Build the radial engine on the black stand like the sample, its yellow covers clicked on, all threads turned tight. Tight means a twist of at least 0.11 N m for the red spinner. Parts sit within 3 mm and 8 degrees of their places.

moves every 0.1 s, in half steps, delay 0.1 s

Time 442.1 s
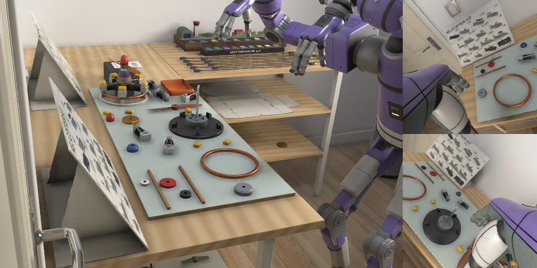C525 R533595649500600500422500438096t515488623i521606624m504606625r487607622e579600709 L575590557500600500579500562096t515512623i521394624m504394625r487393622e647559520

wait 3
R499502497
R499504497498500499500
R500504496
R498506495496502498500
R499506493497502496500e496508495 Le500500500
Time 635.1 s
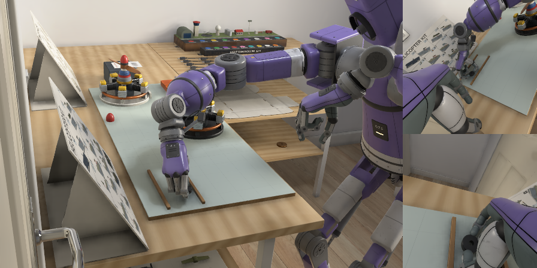C525 R498663509521598500500500400015t517523606i518564608m506543573r490540565e526608592 L569614497500600500598500480018t515475625i515430626m506456574r490460566e658575457

R504446593500508500500t499503498i501494497m500500497r500500497
R505444608500510500500t499504497i501492496m500500497r500500497
R506442615500512500500t500505497i502491495m500500497
R507444613499512497500t500506497i502490495m500500497r500500497
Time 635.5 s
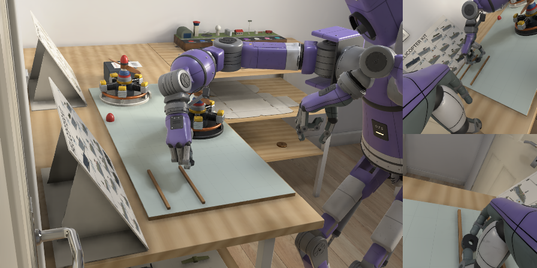C525 R499651529520598498494500400015t517525607i517565608m506543569r490540561e524601614 L569614497500600500598500480018t515475625i515430626m506456574r490460566e658575457

R505442617499512497500t500507497i502489495m500500497
R504444614501514498500m500500497r500501497
R506444615501514498500m500500497e543478601
R505446617501514498500r500501498
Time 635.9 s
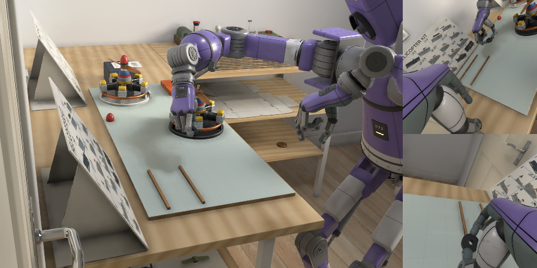C525 R500639553520598496483499401014t518525607i518565608m507543566r490541558e530597638 L569614497500600500598500480018t515475625i515430626m506456574r490460566e658575457

R505448617501514498500
R505450617501514498500t499506496m500501498r500501499
R506452619501514498500
R505456621501514498500
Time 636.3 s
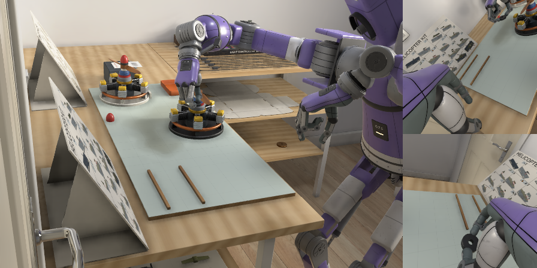C525 R501629577520598493473499404014t518525607i517565608m507544563r490542557e542596657 L569614497500600500598500480018t515475625i515430626m506456574r490460566e658575457

R505464621501512498500
R505474621500510500500
R504492614500508500500
R502510592501506498500
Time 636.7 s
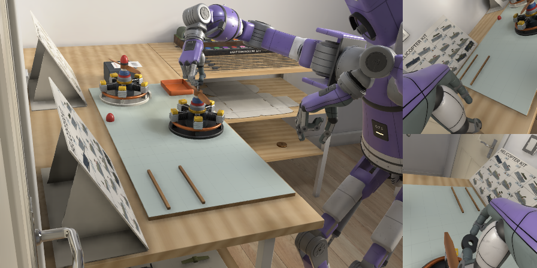C525 R503622602519598491464498407015t518525607i517565608m507544563r490542556e555598669 L569614497500600500598500480018t515475625i515430626m506456574r490460566e658575457

R502524556503504499500
R501526523t498503497i502492497m500501500r500501499
R499518506t498500498i501495498
Ri501494497
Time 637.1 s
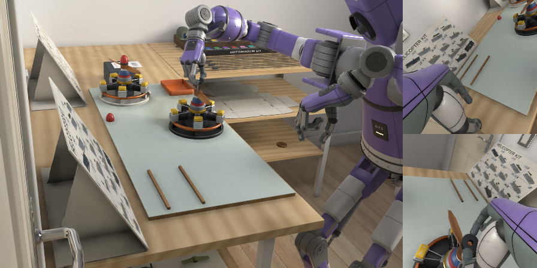C525 R503627613519598492462500407015t518525607i518565608m506545562r490543556e562599674 L569614497500600500598500480018t515475625i515430626m506456574r490460566e658575457

hold
Ri501495498
R501500498501500498500
R499502497507500495500
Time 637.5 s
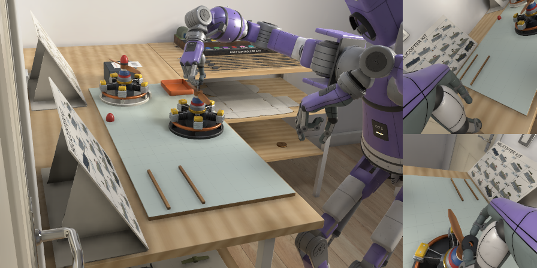C525 R503627613519598492462500407016t517524607i518564608m506545563r490543555e562599674 L569614497500600500598500480018t515475625i515430626m506456574r490460566e658575457

R498504495514500492500
R498508495511500492500
R499510497
R499512502
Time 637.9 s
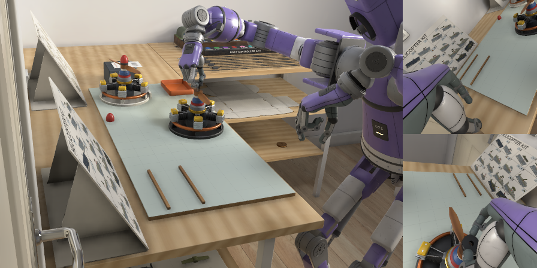C525 R503628612524597498463508408016t517524607i518564608m506545563r490543555e559599672 L569614497500600500598500480018t515475625i515430626m506456574r490460566e658575457

R501510503
R500506500
R500502500
hold
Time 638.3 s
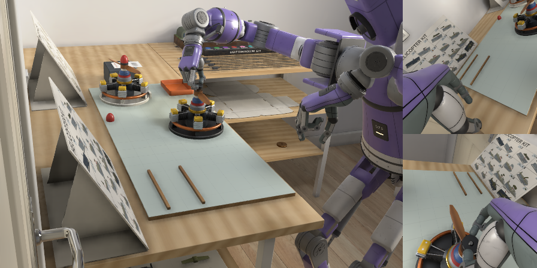C525 R503630612524597498463508408016t517524607i518564608m506545563r490543555e559599673 L569614497500600500598500480018t515475625i515430626m506456574r490460566e658575457

hold
R500508500
R500514500
R500516500
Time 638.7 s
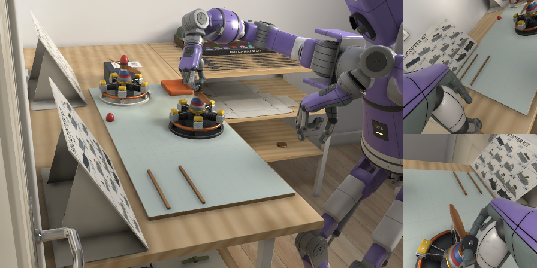C525 R503631612524597498462508408016t517524607i518564608m506545563r490543555e559599673 L569614497500600500598500480018t515475625i515430626m506456574r490460566e658575457

R500512500
hold
R500504500
Rt500503498i500495498
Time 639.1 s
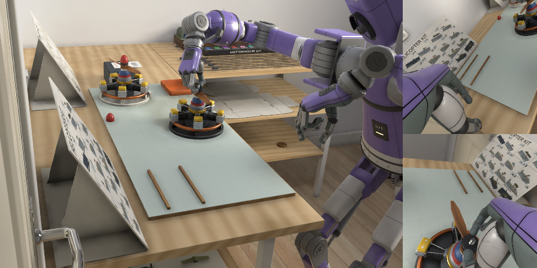C525 R503633612524597498463508408016t517524606i518564608m506545563r490543555e560599673 L569614497500600500598500480018t515475625i515430626m506456574r490460566e658575457

Rt500504498i500494498
Rt500505498i501493497
Rt500506498i502491496
Rt500506497i502489495
